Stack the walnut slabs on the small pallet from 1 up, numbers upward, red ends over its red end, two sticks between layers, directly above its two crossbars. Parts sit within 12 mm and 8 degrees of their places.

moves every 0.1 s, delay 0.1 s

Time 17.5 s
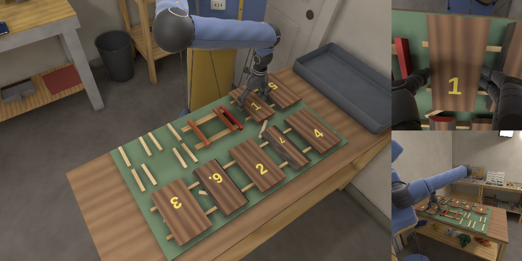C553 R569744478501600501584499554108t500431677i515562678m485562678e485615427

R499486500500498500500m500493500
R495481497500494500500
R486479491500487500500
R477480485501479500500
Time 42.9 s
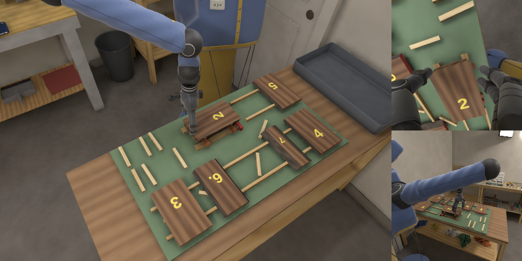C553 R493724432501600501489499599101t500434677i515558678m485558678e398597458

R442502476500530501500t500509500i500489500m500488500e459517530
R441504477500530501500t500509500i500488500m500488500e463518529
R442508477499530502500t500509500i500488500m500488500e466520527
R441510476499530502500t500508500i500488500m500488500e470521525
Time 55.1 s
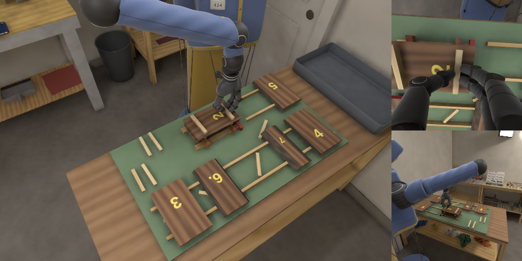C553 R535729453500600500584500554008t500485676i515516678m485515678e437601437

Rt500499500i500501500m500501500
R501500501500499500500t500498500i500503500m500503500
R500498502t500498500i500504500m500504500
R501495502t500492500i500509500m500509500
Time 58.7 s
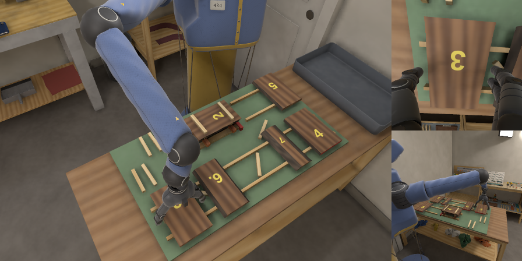C553 R488744345501600501584499554152t500412676i515586678m485586678e433617433

R501506502
hold
hold
hold
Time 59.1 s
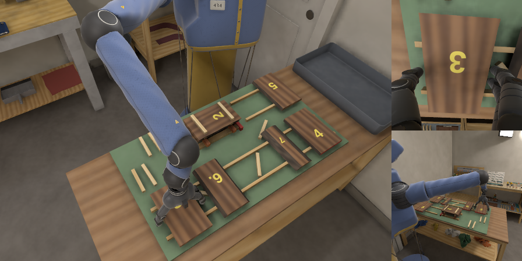C553 R489747345501600500584499554152t500412676i515586678m485586678e433620433

hold
hold
R500498501
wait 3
Rt500509501i500492500m500492500
Rt500513501i500488500m500488500
Rt500511500i500489500m500488500
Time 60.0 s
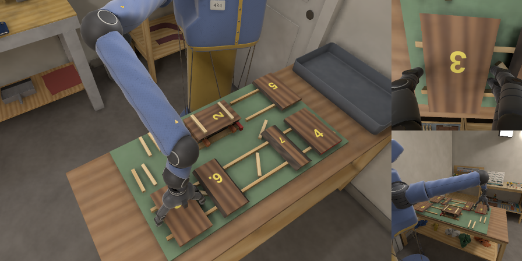C553 R488747345501600500584499554147t500414677i515584678m485584678e433620433

Rt500507500i500489500m500489500
Rt500498501i500498501m500498501
Rt500509504i500492502m500492502
Rt500522505i500486503m500485503
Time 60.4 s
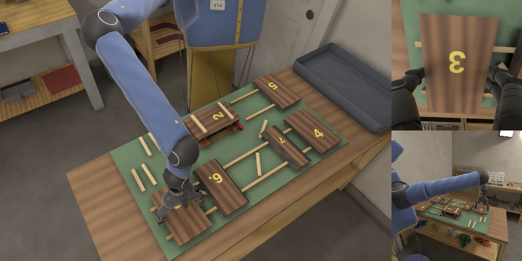C553 R488747345501600500584499554131t500420677i515574678m485574678e433620433

Rt500525503i500483502m500482502
R501497501t500526502i500480502m500479502
R501495501i500480501
R501491501t500525502
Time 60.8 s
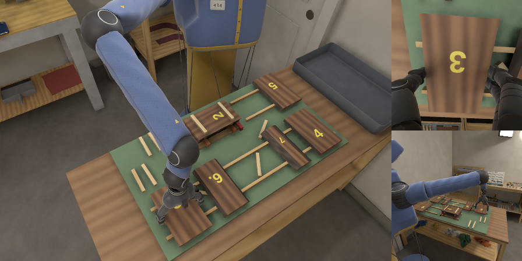C553 R488747345501600500584499554129t500423678i515574679m485574679e433620433

R501488502
R502484505500501500500e501494501
R504477510500503500500e499491502
R507473519500508500500e491488506
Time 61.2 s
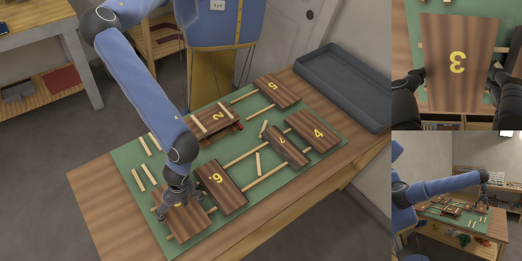C553 R489742346501600500585499553129t500423678i515574678m485574679e432617434

R512473533500515500500e482488510
R516476547500521500500e477493511
R519477555500525500500e475496512
R520480560501527500500e475499512
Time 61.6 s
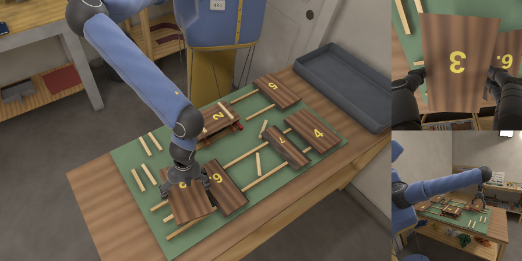C553 R494732361501600499595499531129t500423678i515574678m485574679e424611438

R522480561501527499500e480496511
R522482561501527499500e487483512
R522485562501528499500e491484510
R522488563501528500500e491494507
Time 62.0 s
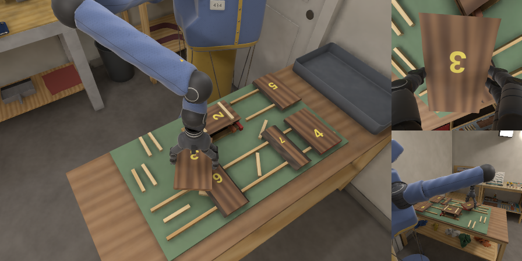C553 R502725387501600498600499491129t500423678i515574678m485574679e414607444

R522491563501529500500e493499504
R522494562501529499500e502487504
R522495563501528499500e504485503
R523496563501528499500e505493500
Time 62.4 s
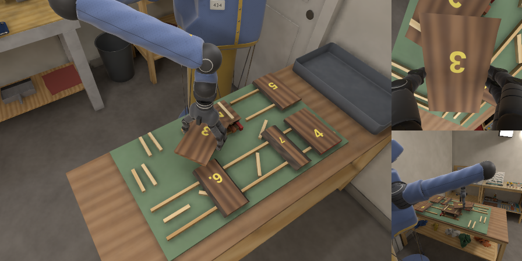C553 R511722413501600497586498450129t500423678i515574678m485574679e412602447

R522498562502528499500e506500497
R519501555502524500500e509502494
R515506543501519500500e510506492
R511509529501513500500e506508493
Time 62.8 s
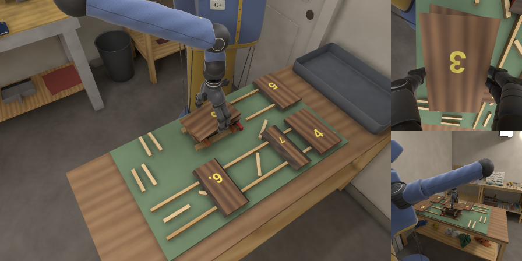C553 R519723439500600497559497419129t500423678i515574678m485574679e418600445

R506510516501506500500e503509495
R503508506501502500500e500509497
R501504502e498506499
hold
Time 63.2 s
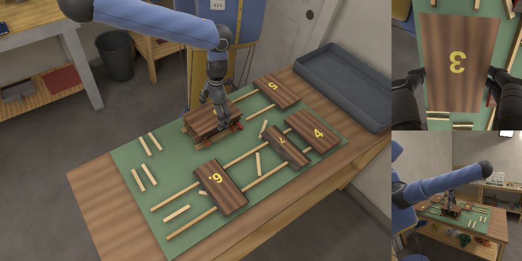C553 R520727443500600498554498416129t500423678i515574678m485574679e420602443

hold
Ri500479502
R502498501
hold
R501498501
R501499501t500518502i500484502m500484501
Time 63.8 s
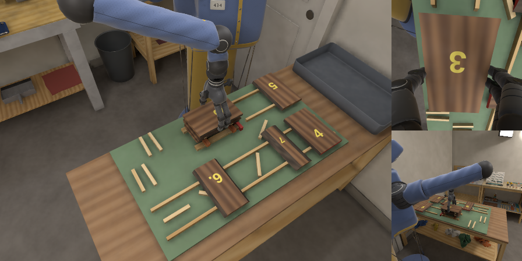C553 R521727443500600498554498416128t500423678i515574678m485574679e420602443

R501500502t500506501i500495501m500495501
R502500503t500499500i500501500m500501500
R502499503500500501500t500498500i500502500m500502500
R501497502t500497500i500503500m500503500
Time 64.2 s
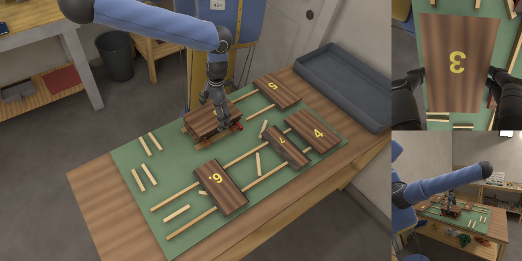C553 R521728443500600498554498416131t500421677i515575678m485575678e420603443

R501491501t500497500i500504500m500504500
R500484501t500494500i500508500m500508500
R500481501
R501483502
